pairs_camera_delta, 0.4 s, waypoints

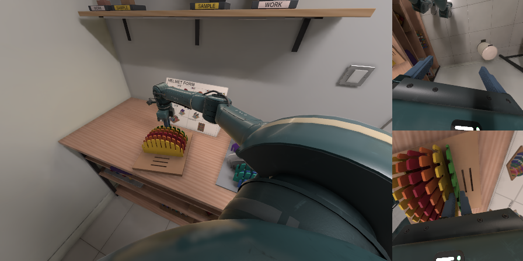R -156 -23 747, 0 76 65, 15 -65 75, 13. L -404 192 -30, -1 76 65, -71 46 -54, 110. Base. Head -45 41. Camera 585, 0 -76 -65

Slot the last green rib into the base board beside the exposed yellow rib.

R: position x=-1 y=-45 z=-38 | L: position x=+0 y=+0 z=+0 | base forward=+0 left=+0 turn_left=+0.0
